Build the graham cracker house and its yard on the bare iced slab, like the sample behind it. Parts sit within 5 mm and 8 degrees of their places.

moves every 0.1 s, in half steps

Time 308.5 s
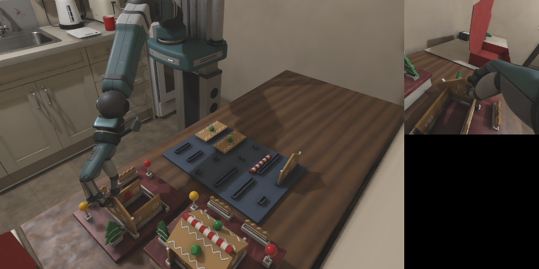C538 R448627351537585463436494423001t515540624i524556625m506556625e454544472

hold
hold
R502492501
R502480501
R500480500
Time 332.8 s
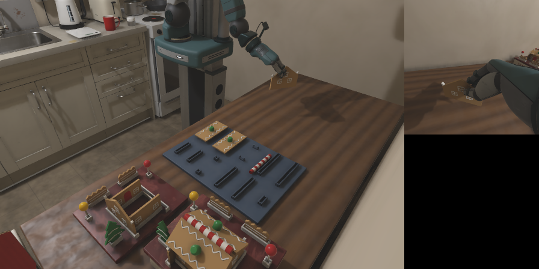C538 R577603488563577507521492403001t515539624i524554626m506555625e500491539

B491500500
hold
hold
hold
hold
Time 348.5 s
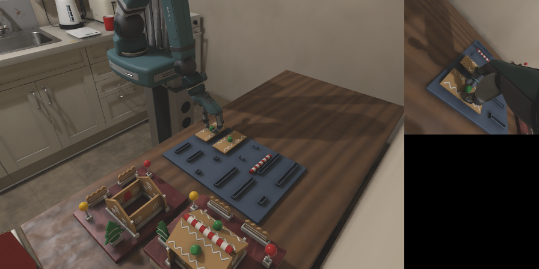C538 R510639446500600500573500432023t515528625i524565626m507566625e468502480

Ri500494500m500495500
Rt500505500i500494500m500495500
Rt500505500i500494500m500495500
Rt500505500i500499500m499500500
Rt500503499i500498499m499498499
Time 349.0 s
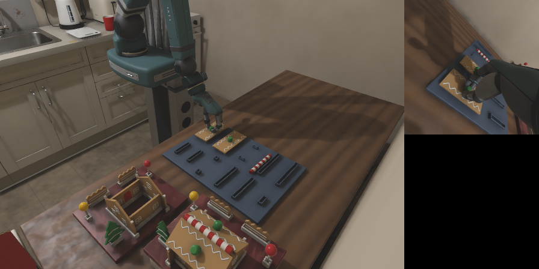C538 R510639446500600500573500432013t515532625i524559626m506561626e468502480

Rt500507497i499496498m499496498
Rt501510496i499493497m500494497
Ri499494498
Rt501510497m500495498
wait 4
R498500499
hold
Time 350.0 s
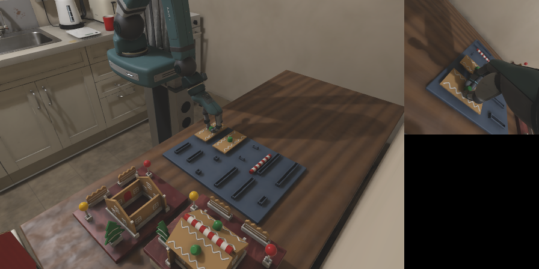C538 R509639446500600500573500432010t515533624i524558625m506559625e468502480

hold
hold
R500484500
R500464500
R498446495501500503500
R496438486502500505500
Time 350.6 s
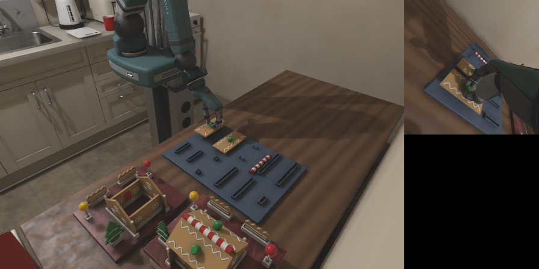C538 R509634446500600500573500432010t515533624i524558625m506559625e463497484

R497442467506500513500
R496452450510502519500
R495458441514502522500
R493462440514500522500
R492464440514500520500
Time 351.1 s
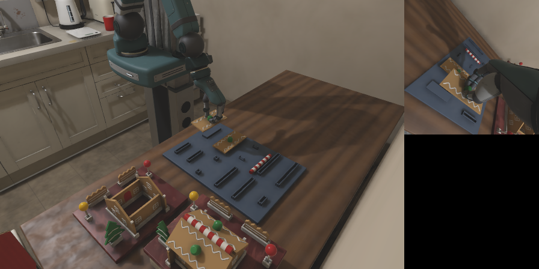C538 R508620435485599509572517432010t515533624i524558625m506559625e456493486

R490464437514500520500
R490464437517498519500
R492466440517498519500
R492464440517498517500
R490464439517498517500
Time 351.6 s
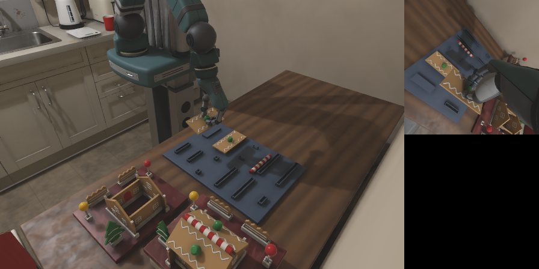C538 R505609417466591525567542438010t515533624i524558625m506559625e457498477

R491466442518498515500
R492470444516496514500
R494476458513496511500
R495484471510498508500
R498492487
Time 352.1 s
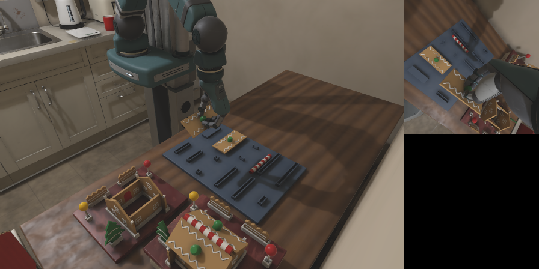C538 R503601405456582536563557447010t515533624i524558625m506559625e461507467

hold
hold
hold
hold
B503500500
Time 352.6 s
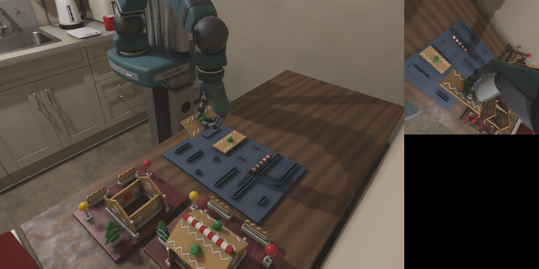C538 R503601404455582536562558447010t515533624i524558625m506559625e461507466

R498498499 B510500500
B521500500
R497500497 B532500500
B543500500
B551500500
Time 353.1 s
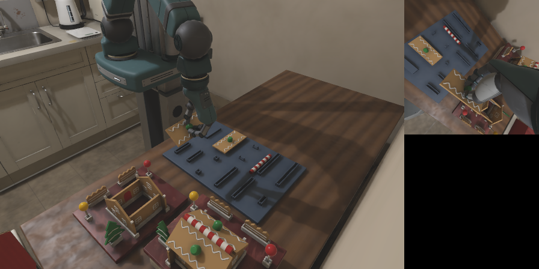C538 R492601392455582536562557447010t515533624i524558625m506559625e451507456

B557500500
B561500500
B564500500
B565500500
B564500501
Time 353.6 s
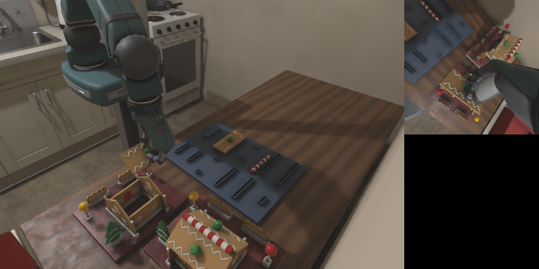C538 R471601369455582536562557447010t515533624i524558625m506559625e428507432

B561500501
B556500500
B548500500
B540500500
B530500500
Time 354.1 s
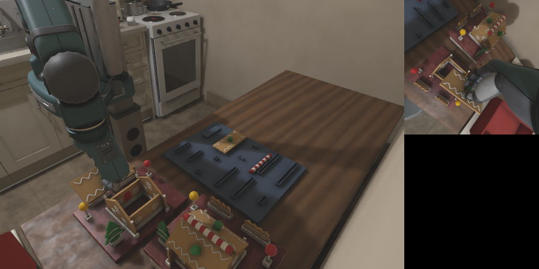C538 R450601347455582536563557447010t515533624i524558625m506559625e409507410

B519500500
B508500500
hold
hold
hold
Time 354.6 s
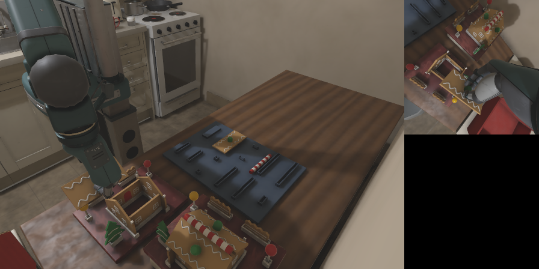C538 R448601345455582536563557447010t515533624i524558625m506559625e405507407

hold
hold
hold
R520506509
R544516520t500510497i498494498
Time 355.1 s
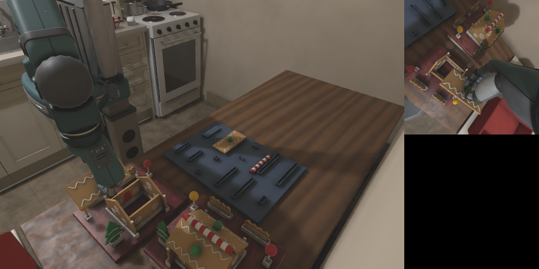C538 R450602346455582536563557447010t515533624i524558625m506559625e406508407

R567524528498500499500
R575530533499502497500
R560550528
R540568518
R520566509
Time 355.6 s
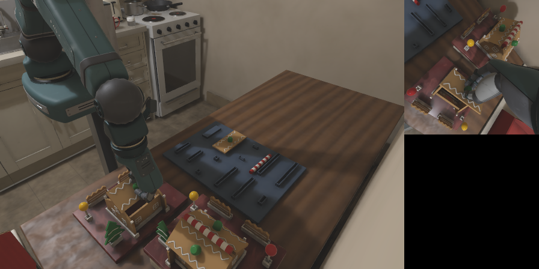C538 R466615353456582536563557447010t515533624i524558625m506559625e416515406

R506548502
R497524501t501508498i499495499m500496499
Rt501507498i499496499m500497499
hold
R500500500
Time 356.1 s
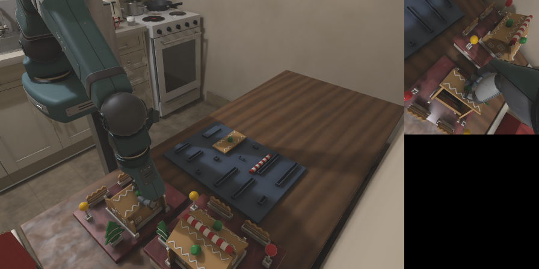C538 R466620353456582536563557446010t515533624i523558626m506559625e417517405

R500502500498500499500
R500506500
R502512501499502497500
R502514501
R502512501t500505499i500497499m500498499
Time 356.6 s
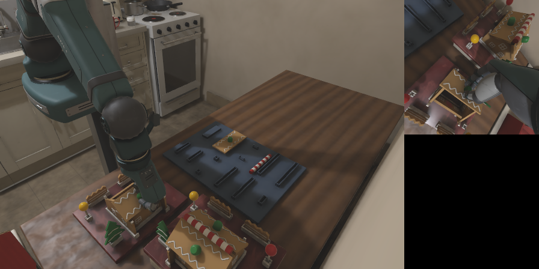C538 R466623353458583536563555445010t515533624i523558626m506559625e418518405

R501508498t500502500i500499500m500499500
R501502498t500499500i500501500m500501500
Rt500497500i499503500m500503500
Rt500495500i500505500m500505500
Rt501490500i500512500m500510500
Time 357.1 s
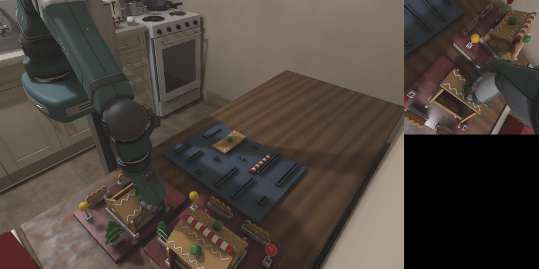C538 R467623352458583536563555445019t514529624i523562626m506564626e418519404

Rt501493500i500509500m500507500
Rt500496500
Rt500501500
Rt500501500
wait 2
R506480496
R512458489
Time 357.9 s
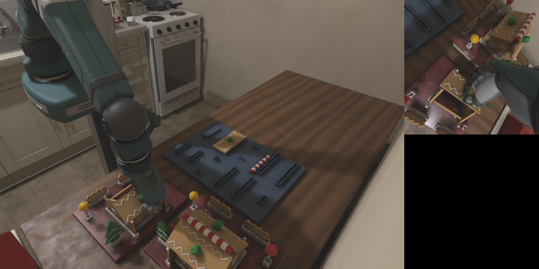C538 R467622352458583536563555445030t515524624i523570626m506569626e418518405

R509444493500500500500
R503434499t500498500i500502500m500502500
R500422506497500497500
R501418515492500493500
R501444528486502486500
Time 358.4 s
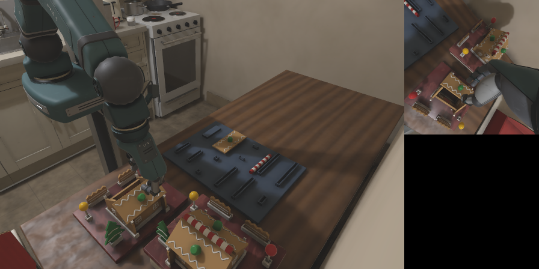C538 R469603352460586533564552444033t515523624i523571626m506571626e414510410

R499476538481502481500
R500492542478502477500
R500498542477502475500
R499498544479502476500
R499498544479502476500
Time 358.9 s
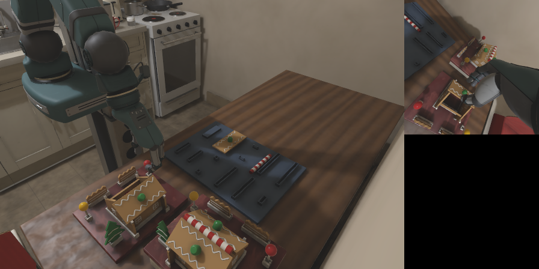C538 R469600363480597515571525434034t515522624i523571626m506571626e404495425

R500500542481500476500
R501500540483500477500
R501500532486500480500
R501500522490500486500
R502500511
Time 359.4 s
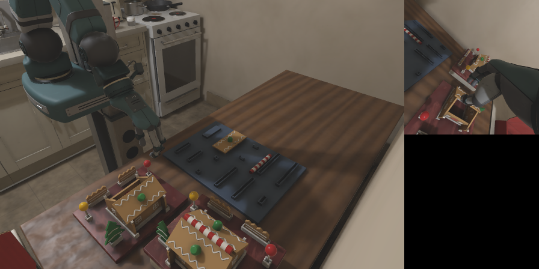C538 R470600371498600501574501432034t515522624i523571626m506571626e397490434

hold
hold
hold
hold
B494500500
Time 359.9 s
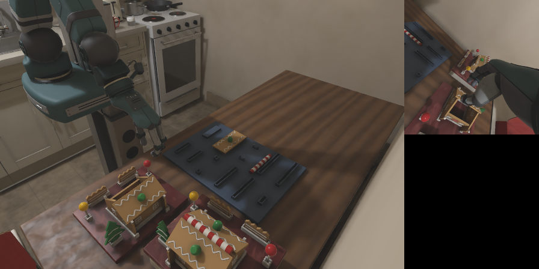C538 R470600372500600500574500432034t515522624i523571626m506571626e397490434

B484500500
B473500500
B462500500
B453500500
B446500500
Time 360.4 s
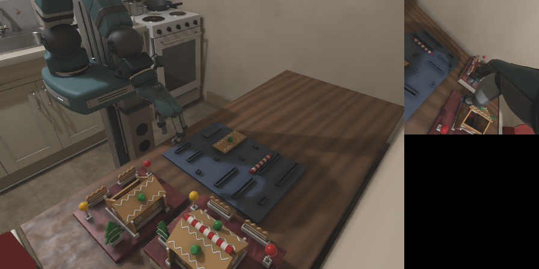C538 R484600386500600500574500432034t515522624i523571626m506571626e409490446

B441500500
B437500500
B435500500
B435500500
B438500500
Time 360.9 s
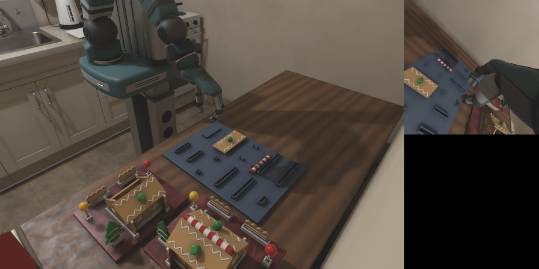C538 R508600412500600500574500432034t515522624i523571626m506571626e432490471

R498500499 B442500500
B448500500
B456500500
B466500500
B476500500
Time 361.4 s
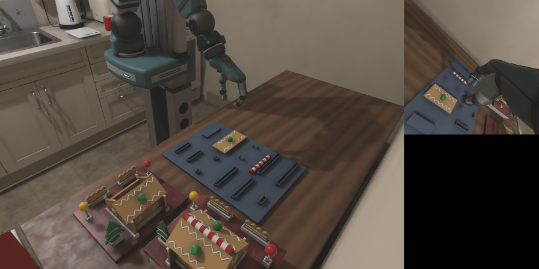C538 R524600430500600500574500432034t515522624i523571626m506571626e450490491

B486500500
hold
hold
hold
hold
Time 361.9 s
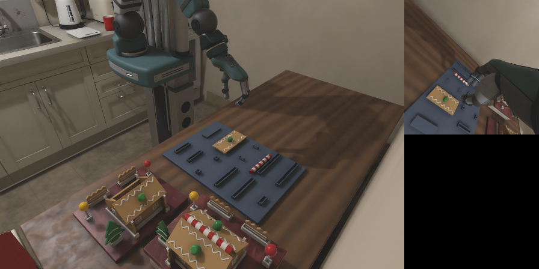C538 R526600431500600500574500432034t515522624i523571626m506571626e453490493

hold
R500522500
R498550499
R498574499
R500590500
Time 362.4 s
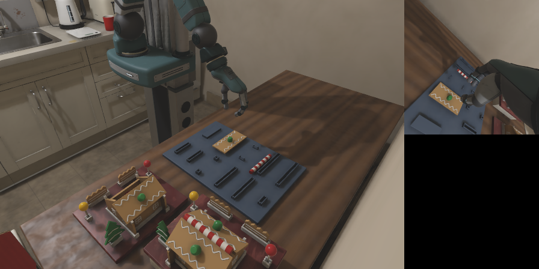C538 R526610431500600500574500432034t515522624i523571626m506571626e458493489

R498596499
R498592499
R500570500
R499548502
R497524501
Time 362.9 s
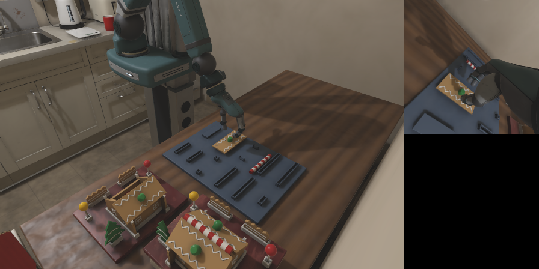C538 R525632431500600500574500432034t515522624i523571626m506571626e468503479

hold
hold
hold
R500516500
R500530500
R500534500
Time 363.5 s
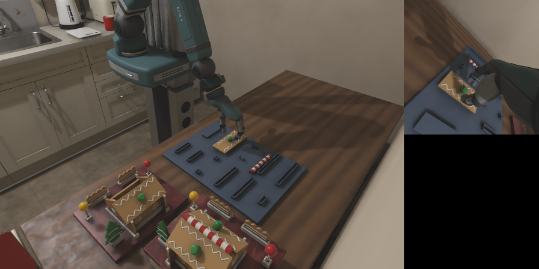C538 R525635431500600500573500432034t515522624i523571626m506571626e470506477

R500528500
R500516500
hold
hold
Rt500505500i500494500m500495500
